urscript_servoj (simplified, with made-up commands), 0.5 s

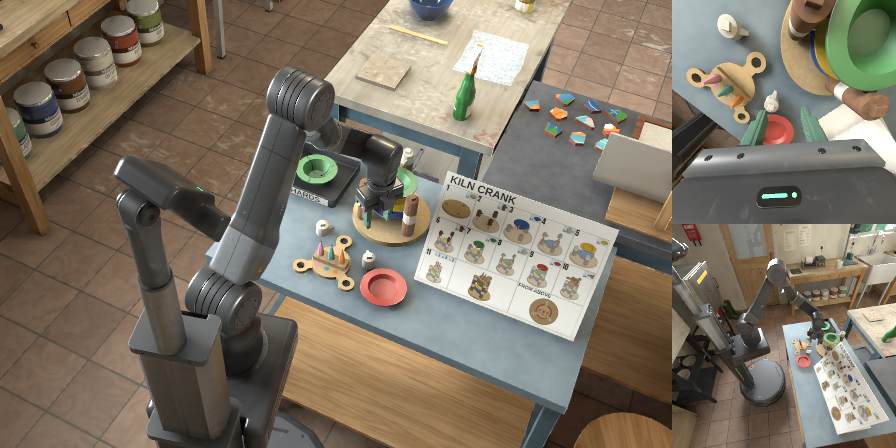R joints 23 44 88 0 47 -64, 494 -253 138, 1 0 -100, 65 -76 1, 47. Torso joints 520. Base. Camera -767 -372 1531, 65 12 -75, 21 -98 3
servoj([0.3966, 0.7724, 1.5434, -0.0011, 0.8167, -1.1099])
rq_move(145)
set_torso([0.520])
set_base([0.000, 0.000, 0.0000])

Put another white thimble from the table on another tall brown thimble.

servoj([0.4155, 0.8701, 1.6667, 0.0053, 0.6046, -1.2199])
set_base([0.000, 0.000, 0.0002])
